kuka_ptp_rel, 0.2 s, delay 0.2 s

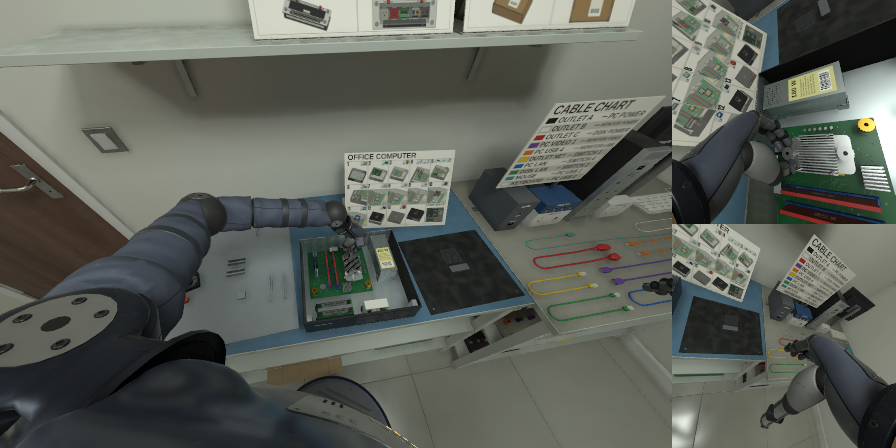R joints 83 101 -73 129 -101 64 -149, 410 -410 374, 0 0 -100, 100 0 0, 96, tips 15 -12 123, 21 106 124, 4 106 125, -13 107 122, -28 104 102. L joints 61 36 -89 84 57 -49 24, 552 143 66, -18 12 -98, -82 53 21, 19, tips 16 -29 124, 24 -63 125, 6 -63 125, -10 -42 56, -22 -42 51. Torso joints 819. Base. Camera 123 28 726, 60 24 -76, 37 -93 0

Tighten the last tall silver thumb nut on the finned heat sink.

R: PTP_REL {A1 -0.04, A2 -0.23, A3 -0.01, A4 -0.14, A5 -0.09, A6 0.07, A7 0.07}
L: PTP_REL {A1 -4.85, A2 -2.86, A3 3.76, A4 2.69, A5 -14.56, A6 -13.05, A7 24.65}
L: GRIP(22.5)
L: SET_ring({ring_x 0.1, ring_y 0.3, ring_z 3.2})
L: SET_little({little_x -0.4, little_y 2.0, little_z 2.0})
